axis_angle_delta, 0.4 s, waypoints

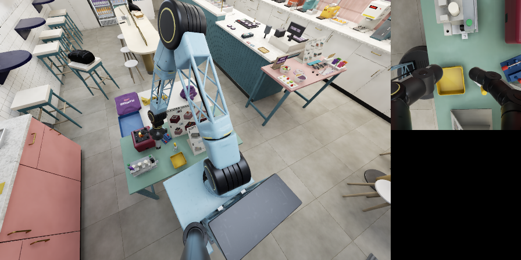R 514 188 308, -7 28 -96, 96 -23 -14, 38, tips 0 -31 176, 30 121 160, 0 30 178, -30 120 161. Base. Camera 1 167 1164, 47 -28 -84, -51 -86 0

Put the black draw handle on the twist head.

position: 1.0 -12.3 2.0; rotation: -0.19 0.24 -0.95 26.2; gripper: 3.9; thumb: 0.0 0.0 -0.1; index: 0.0 0.2 -0.2; middle: 0.0 0.0 0.0; ring: 0.0 0.2 -0.2
base: 0.0 0.0 0.0
